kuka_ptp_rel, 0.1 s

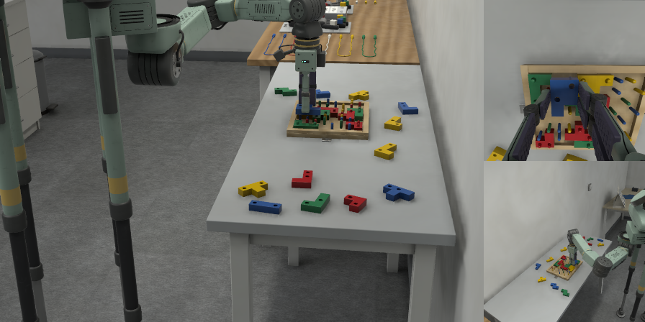R joints -64 98 77 124 76 96 141, 612 4 68, 0 0 -100, 39 92 0, 42. Torso joints 570. Base. Camera 44 -1704 662, 21 90 -39, 97 -23 -2

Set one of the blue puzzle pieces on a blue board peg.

PTP_REL {A1 -0.12, A2 -0.04, A3 0.17, A4 0.60, A5 0.76, A6 -0.29, A7 0.13}
GRIP(36.8)
